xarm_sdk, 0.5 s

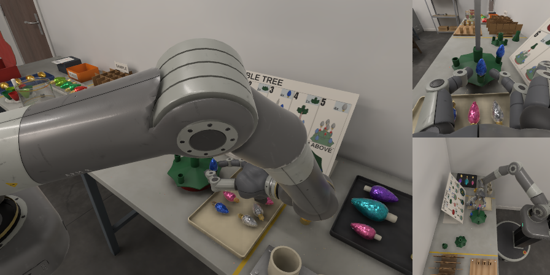R 558 -84 77, -1 96 -28, 100 0 -3, 35, tips 0 -30 176, 30 120 161, 0 28 178, -30 123 159. Base. Camera 127 -452 571, 60 57 -56, 68 -73 -2
arm.set_servo_cartesian([558.3, -84.5, 76.5, -174.6, -73.6, 84.8])
arm.set_gripper_position(197)
arm.move_thumb(0.0, -30.4, 175.8)
arm.move_index(30.3, 119.8, 161.4)
arm.move_middle(0.0, 28.2, 177.9)
arm.move_ring(-30.3, 122.9, 158.6)
base.move(0.0, 0.0, 0.0)

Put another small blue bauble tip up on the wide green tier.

arm.set_servo_cartesian([541.3, -118.6, 105.8, -180.2, -57.7, 89.9])
arm.move_thumb(0.0, -30.7, 175.7)
arm.move_index(30.3, 124.5, 157.6)
arm.move_middle(0.0, 27.4, 177.8)
arm.move_ring(-30.3, 125.5, 156.4)
